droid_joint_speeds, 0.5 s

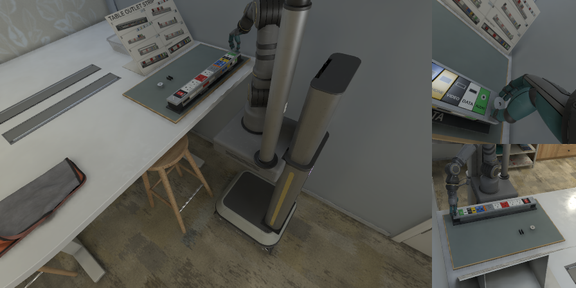R joints 57 2 6 113 32 37 -52, 373 -290 1077, 0 1 -100, 94 -34 0, 30, tips 13 18 105, 17 60 105, 3 61 105. Torso joints 585. Base. Camera -219 618 1607, 42 -48 -77, -80 -59 -6

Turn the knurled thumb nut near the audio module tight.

[0.00, 0.00, 0.00, 0.00, 0.00, 0.00, 0.00, 0.76, 0.000, 0.004, 0.000, 0.000, -0.015, 0.000, 0.001, -0.014, 0.000, 0.000, 0.000, 0.000, 0.000]
